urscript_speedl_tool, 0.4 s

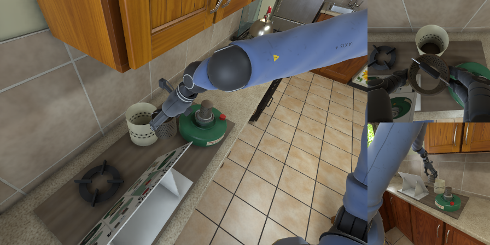R -29 489 444, -33 90 28, 64 -1 77, 81, tips 0 -53 177, 15 50 178, -15 50 178. Camera 739, 6 75 66, 100 -8 0

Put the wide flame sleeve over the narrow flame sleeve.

speedl(in_tool([-0.008, 0.230, -0.086, 0.34, 0.07, -0.62]), a=5)
rq_move(145)
set_thumb([0.000, 0.000, 0.000])
set_index([0.000, 0.000, 0.000])
set_middle([0.000, 0.000, 0.000])
